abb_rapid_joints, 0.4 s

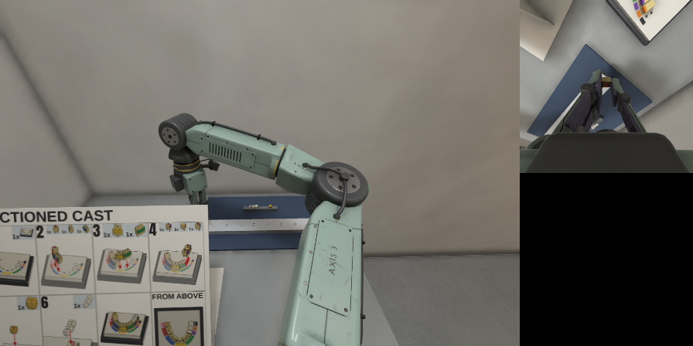R joints 20 103 -78 97 105 -100 -60, 663 255 98, 0 0 -100, 65 76 0, 14. Torso joints 618. Base. Camera 244 12 518, 83 12 -54, 14 -99 0
MoveAbsJ [19.7,102.9,-78.3,96.7,104.5,-100.0,-60.0], vmax, fine, tool0;
g_MoveTo 13.8;
Set_torso [617.8];
Set_base [0.0,0.0,0.0];

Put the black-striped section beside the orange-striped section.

MoveAbsJ [9.0,102.3,-78.9,91.0,102.6,-100.4,-73.2], vmax, fine, tool0;
g_MoveTo 6.9;
